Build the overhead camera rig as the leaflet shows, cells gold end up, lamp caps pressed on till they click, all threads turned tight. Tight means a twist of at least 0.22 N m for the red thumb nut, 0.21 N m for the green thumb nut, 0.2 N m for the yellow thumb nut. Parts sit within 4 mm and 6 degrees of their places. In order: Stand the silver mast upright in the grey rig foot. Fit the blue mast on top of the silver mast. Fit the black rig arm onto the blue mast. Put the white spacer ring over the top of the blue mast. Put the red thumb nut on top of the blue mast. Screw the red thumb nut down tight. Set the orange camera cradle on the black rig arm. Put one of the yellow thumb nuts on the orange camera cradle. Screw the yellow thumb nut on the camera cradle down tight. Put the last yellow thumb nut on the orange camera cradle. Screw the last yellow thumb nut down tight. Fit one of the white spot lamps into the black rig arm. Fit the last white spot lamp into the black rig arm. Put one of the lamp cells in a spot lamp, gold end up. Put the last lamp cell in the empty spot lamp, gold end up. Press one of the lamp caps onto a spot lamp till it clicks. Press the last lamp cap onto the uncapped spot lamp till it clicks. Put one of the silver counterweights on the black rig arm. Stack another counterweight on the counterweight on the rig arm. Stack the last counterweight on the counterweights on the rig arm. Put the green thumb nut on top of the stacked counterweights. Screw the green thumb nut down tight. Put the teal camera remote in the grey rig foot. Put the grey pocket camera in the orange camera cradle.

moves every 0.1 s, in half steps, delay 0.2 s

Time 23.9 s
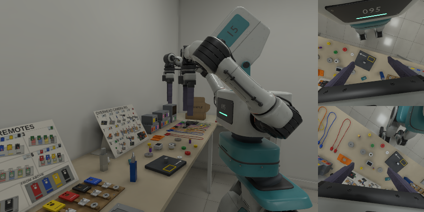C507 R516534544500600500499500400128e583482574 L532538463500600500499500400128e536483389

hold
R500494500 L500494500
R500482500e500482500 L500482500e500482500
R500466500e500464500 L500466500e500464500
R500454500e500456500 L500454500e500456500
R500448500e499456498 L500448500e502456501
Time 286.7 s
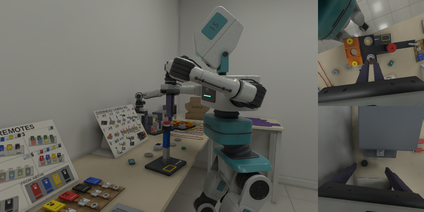C507 R460598632501600500586500449111e533516622 L514549507498600497440496420015e521490434

hold
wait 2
L500500500501500502500
L502500501504500507500
L502502501507500511500
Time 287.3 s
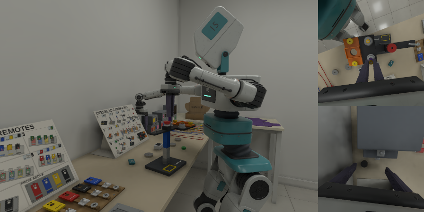C507 R460599632500600500586500449111e533516622 L514549506498600497440496420015e521490434

L499502502509500511500
L498504499506500508500
L498508499
L500512500
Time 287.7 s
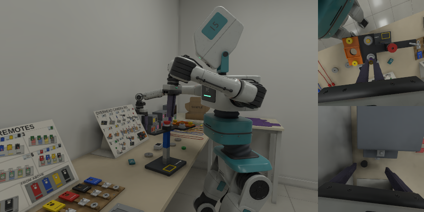C507 R460599632500600500586500449111e533516622 L514550507491600501441496420015e521490431

L500512500
L500510500
L501514498
L500500500500500500500
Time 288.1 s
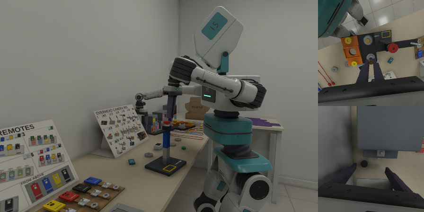C507 R460599632500600500586500449111e533516622 L514551507489599503441495420015e521491430

L498496499
hold
hold
hold
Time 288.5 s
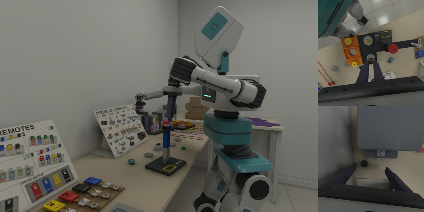C507 R460599632500600500586500449111e533516622 L514552507489599503441496420015e521491430

hold
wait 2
L500490500
L502480501
hold
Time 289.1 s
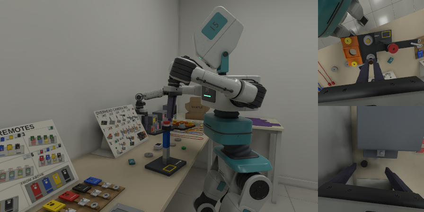C507 R460599632500600500586500449111e533516622 L514551507489599503441496420015e521491430

L500496500
hold
hold
hold
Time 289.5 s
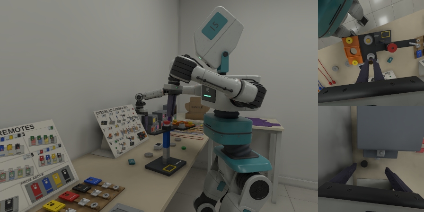C507 R460599632500600500586500449111e533516622 L514549507489599503441496420015e521490430

L500502500
L496504501503502505500
L496508501
L498510501501500502500
L498512501
L500512500
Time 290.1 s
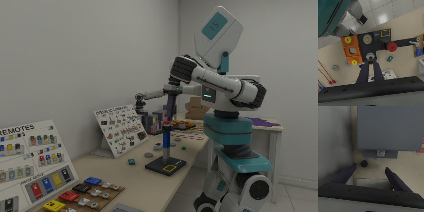C507 R460599632500600500586500449111e533516622 L514550507487599504440495420015e521490429

L501510498
L501514496
L500500500500500500500
L498498499
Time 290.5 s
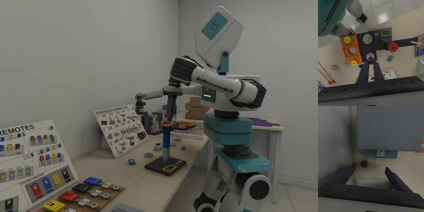C507 R461599632500600500586500449111e533516622 L513551507486599505440495420015e521491429

L498498499
hold
hold
hold
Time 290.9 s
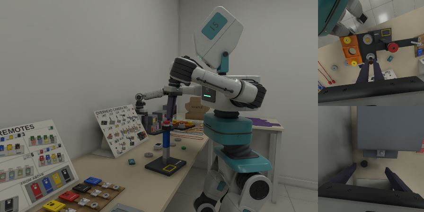C507 R460599632500600500586500449111e533516622 L513551507486599505440495420015e521491429

L501494498
L501488498499500498500
L502490501494500492500
L502494501490498486500
L500498500485498481500
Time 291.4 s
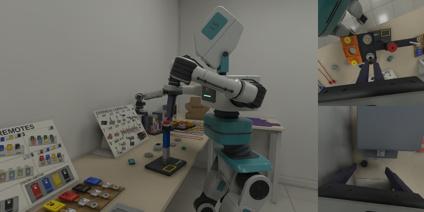C507 R460599632500600500586500449111e533516622 L513550507487599504440495420015e521491429

L500500500482498476500
L502500501481500473500e499492550
L502500501482500476500e504482547
L501498498485498481500e506482544
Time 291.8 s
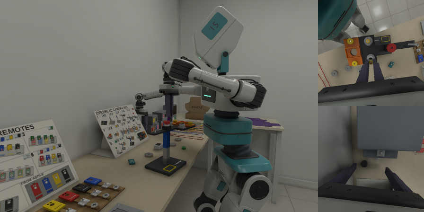C507 R460599632500600500586500449111e533516622 L514550507504600492441496420015e520491437

L500500500488498484500e508486536
L500500500
L500500500499500498500
hold
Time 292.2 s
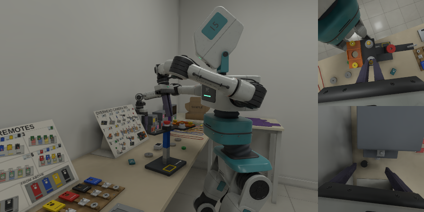C507 R460599632500600500586500449111e533516622 L514549507518597481441496420015e522488447

L500500500
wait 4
L502502501
L502506499
L501508498
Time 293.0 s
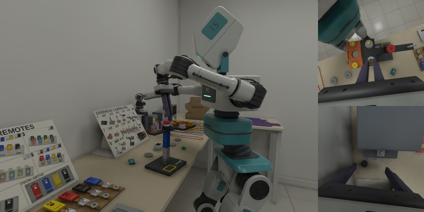C507 R460599632500600500586500449111e533516622 L514549507519596481441496420015e522487447

L500508500
L500510500
L500510500
L498510499
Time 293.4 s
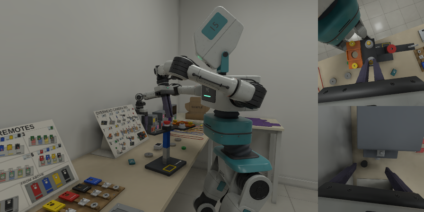C507 R460599632500600500586500449111e533516622 L514551507519596481441496420015e521488447

L498510499
L500510500
L500508500
L500508500
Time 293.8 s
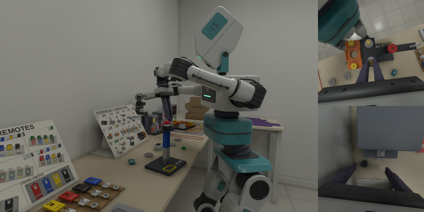C507 R460599632500600500586500449111e533516622 L514553507519596481441496420015e521489447

L500510500
L500510500
L500510500
L500510500
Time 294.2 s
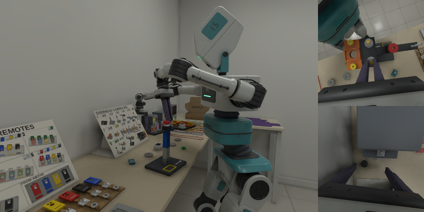C507 R460599632500600500586500449111e533516622 L514555507519596481441496420015e521490447

L500506500
L501504498
hold
hold
L500500500500500500500
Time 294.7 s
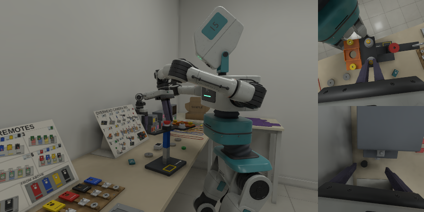C507 R461599632500600500586500449111e533516622 L514557507518597481441496420015e520491447

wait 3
R500520500 L500500500500500500510
R498540499 L500500500500500500508
R498548499
R498542499500500500460
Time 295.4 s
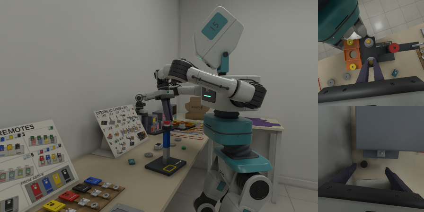C507 R461602632500600500586500449111e533517622 L514557507518597481441496420015e520491447

R500528500500500500460
R498512499499500502460
R500504500
R500500500500500500460
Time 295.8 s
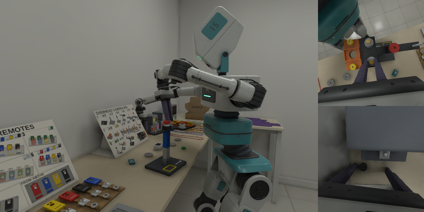C507 R460610632500600500586500449109e531521620 L514557507518597481441496420023e520491446

R499500502500500500460
R500500500500500500460
R500500500500500500462
hold
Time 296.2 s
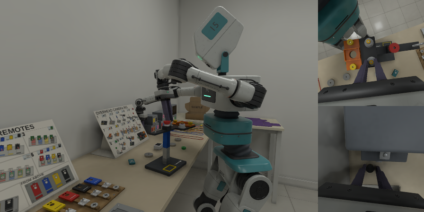C507 R460610632500600500586500449030e531521620 L514557507518597481441496420023e520491446

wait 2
R500478500 L501484498498500499500
R500452500 L502466492
R502424501 L516456474503500503500
R502406501 L531456453506500506500
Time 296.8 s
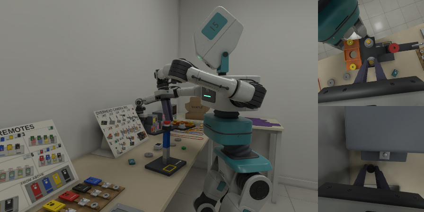C507 R460608632500600500586500449030e532520620 L514555507519596481441495420023e521490447

R501400496 L541462433510500509500
R504406495 L550470423510500509500
R513416477501496498500 L554476420510500509500e535480392
R525424458500490500500 L554478418510500509500e543484392
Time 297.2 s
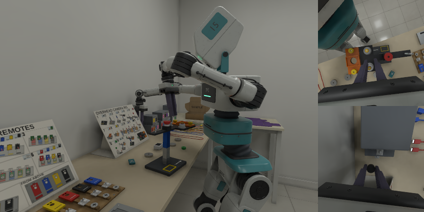C507 R460586632500600500586500449030e535511623 L521545495513598486441497420023e525484427

R537434440500484500500 L554480418512500510500e550496392
R543444427498482499500 L554482420512500510500e557504396
R545452422498480499500 L547484427508500507500e559508409
R548458418498478499500 L542486438505500504500e554508426
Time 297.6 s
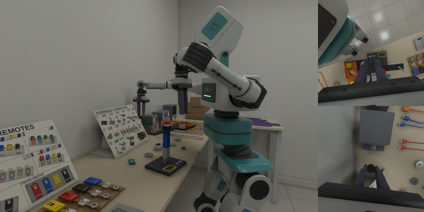C507 R465572624499600500589501455030e541507627 L532541479505600494441498420023e532482408

R550464417498478499500 L529490459501500502500
R551468415496480499500 L515496477500500500500
R551472415497480497500 L505498491
R550472413499478498500e502484499
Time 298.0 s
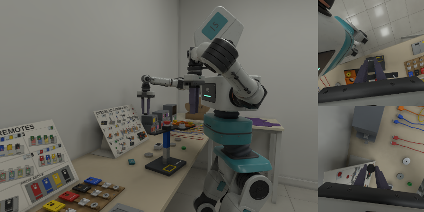C507 R476562606498600500595502470030e547506630 L540538466500600500441500419023e543484392

R550472413498478499500
R550472413496480499500
R552474411497480497500
R552476411499478498500
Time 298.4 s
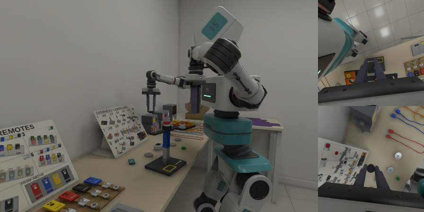C507 R487555587498600500599502485030e548503630 L541538465501600500441500419023e544484391

R552474411498478499500
R552474411496480499500e474470475
R551474413497480497500e471464470
R549474415499480498500
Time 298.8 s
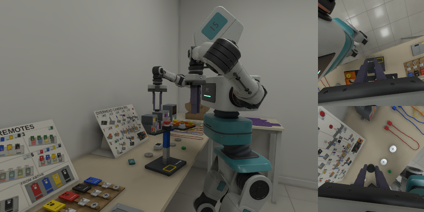C507 R498549568498600499600502502030e544499627 L541538465501600499441500419023e544484391

R545476422498486499500
R539480434498492499500
R526488456
R513494477498498499500
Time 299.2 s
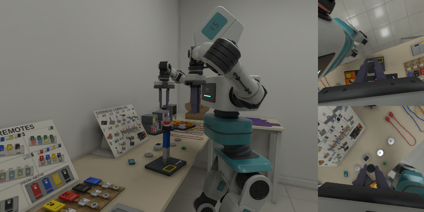C507 R509544549499600498599502515030e537491619 L541538465501600499441500419023e544484391

R505498491
hold
hold
hold
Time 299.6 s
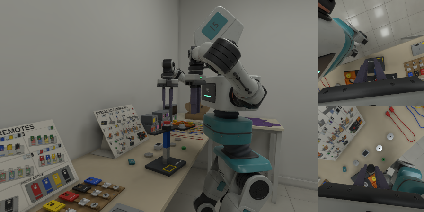C507 R512542543499600497599502517030e534488616 L541538465501600499441500419023e544484391

B499500505
B496500513
B493500522
R501498498 L502500499 B491500531
B489499540
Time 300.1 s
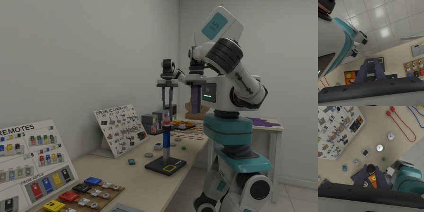C507 R512542542499600497598501519030e533488615 L542538464501600499442500418023e547484390

B487499548
B485499555
R501500498 B483499562
L501500498 B481499567
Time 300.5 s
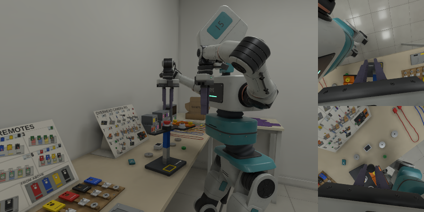C507 R513542532500600497595501530030e525488606 L552538458501600499452500412023e565484385

B480499572
B479499575
L502500501 B479498578
B478498579
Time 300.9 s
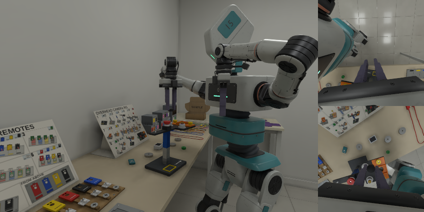C507 R518542512500600497586501552030e510488585 L573538449501600500474500403023e608484382

B478498580
B478499579
B479499577
B479499574
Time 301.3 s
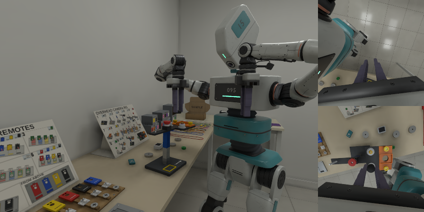C507 R526542496501600497573501569030e504488568 L594538447501600500495500400023e637484387

B480498571
B482499566
B484499560
B485499553
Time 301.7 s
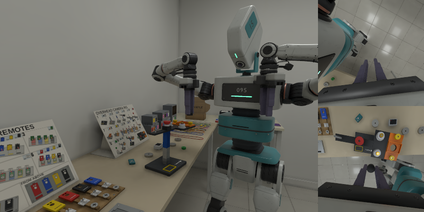C507 R539542481501600498555501584030e501488546 L616538449501600500518500402023e672484401

L498500499 B487499545
B490500537
B492500529
R498500499 B494500521
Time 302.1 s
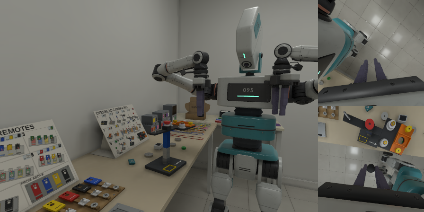C507 R550542472502600498540501592030e501488530 L631538453501600500535500406023e695484415

B497500511
R498500501 L498500501 B501500503
B509500500
B520500500
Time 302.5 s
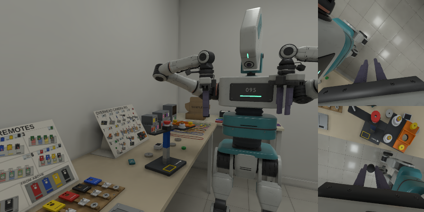C507 R555542469502600498534502594030e502488524 L637538456501600500541500409023e703484422

B532500500
B542500500
B550500500
B556500500
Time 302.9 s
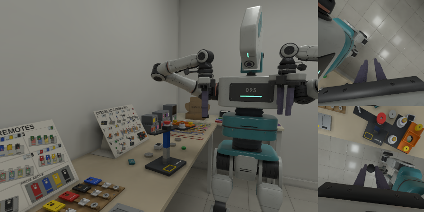C507 R551542462502600497534502594030e499488517 L634538449501600500541500409023e699484415

B561500500
B564500500
B564500500
B563500500
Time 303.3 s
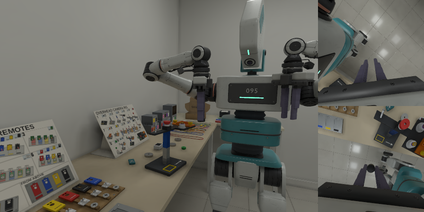C507 R541542440502600498534502594030e489488495 L624538426501600500541500409023e689484393

B561500500
B556500500
B549500500
B540500500
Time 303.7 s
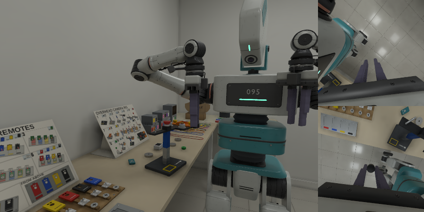C507 R530542414502600498534501594030e477488469 L612538400501600500541500409023e677484367

B531500500
B521500500
B510500500
B502500498
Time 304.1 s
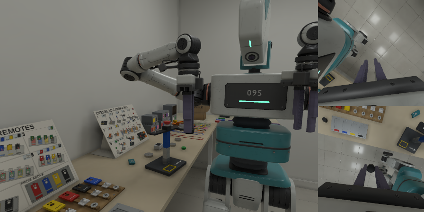C507 R522542397502600498534501594030e470488452 L604538383501600500541500409023e670484350

B499500493
B500500486
B502500478
B503500472
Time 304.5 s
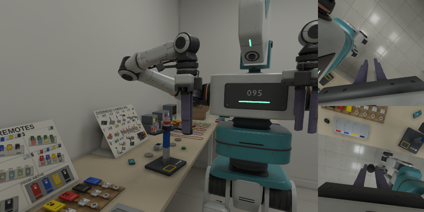C507 R521542396502600498535502594030e469488451 L603538381501600500540500408023e668484347

R499500502 B503500466
B503500460
B503500454
L498500499 B504500448
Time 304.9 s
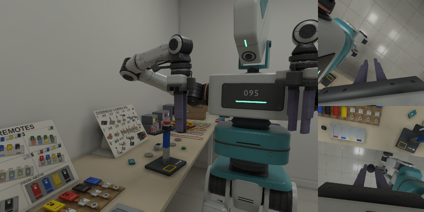C507 R516542402502600498542501591030e468488461 L597538380501600500532500405023e659484341

B504500443
B504500438
R499500502 B505499434
B505499430
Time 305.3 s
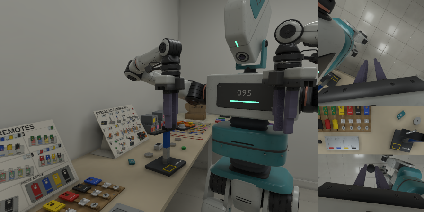C507 R507542416501600497558502581030e472488486 L583538380501600500515500401023e633484329

B505500427
B505500424
B505500422
B506499420
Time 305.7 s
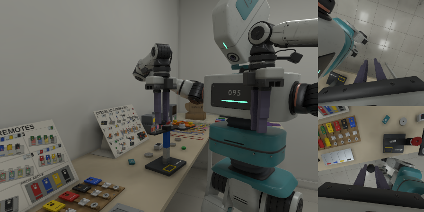C507 R501542433501600497573502569030e479489505 L568538383501600500496500400023e612484324

B506499418
B506500417
B505500417
B505500418
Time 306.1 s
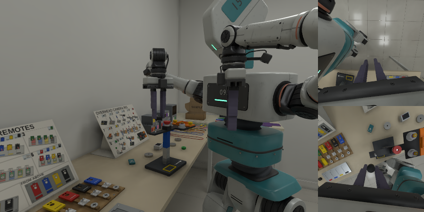C507 R498542456500600497587502549030e494489531 L551538391501600500471500404023e579484323

B506499419
B506499420
B505500422
B505500424
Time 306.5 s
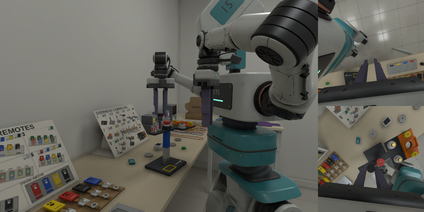C507 R501542479499600497597502525030e517489553 L536538403501600499448500415023e545484330

B505500427
B505499431
B504499435
B504500440
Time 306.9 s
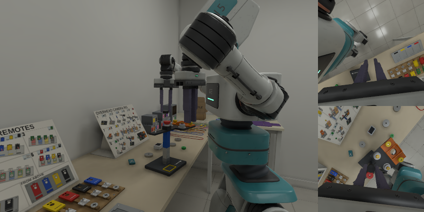C507 R509542499498600497600502502030e542489568 L525538417501600499429500429023e517484344

B504500445
B504500450
B503500455
R500500500 B502500461
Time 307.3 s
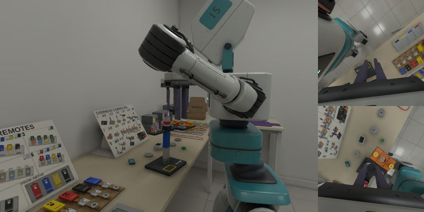C507 R519542514498600498599502483030e564489575 L519538430500600499417500444023e497484360

B502500468
B502500474
R498500499 B502500481
B501500487
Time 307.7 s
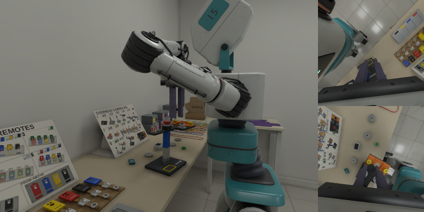C507 R526542522498600498596502471030e579488577 L517538439500600499411500454023e486484372

R499500498 L501500498
hold
hold
hold
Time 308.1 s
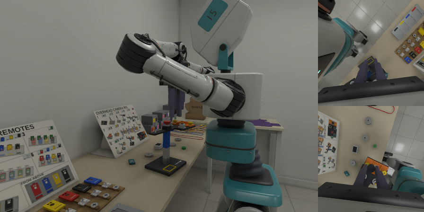C507 R529542525498600498594502467030e583488578 L516538442500600499409500458023e483484377

hold
R501500475500496500500 L481506488500498500527
R503498449500492500500 L460516473500492500500
R501498421500488500500 L438524458502476501500
